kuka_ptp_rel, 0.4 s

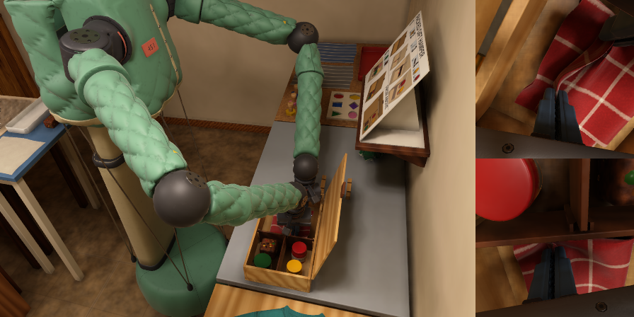R joints 76 43 -123 101 70 -46 -30, 653 -221 33, 1 11 -99, -99 -14 -2, 3. L joints 72 12 -117 86 -106 54 -168, 666 -128 33, -2 -11 -99, -94 -33 5, 3. Torso joints 933. Base. Camera 800 -1072 1129, -27 71 -65, 96 28 -10

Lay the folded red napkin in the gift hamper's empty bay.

R: PTP_REL {A1 -0.04, A2 -0.14, A3 -0.08, A4 -0.27, A5 0.12, A6 0.16, A7 -0.12}
R: GRIP(4.4)
L: PTP_REL {A1 -0.06, A2 -0.04, A3 -0.01, A4 -0.16, A5 0.04, A6 -0.05, A7 -0.11}
L: GRIP(4.3)
SET_torso({t1 -0.9})
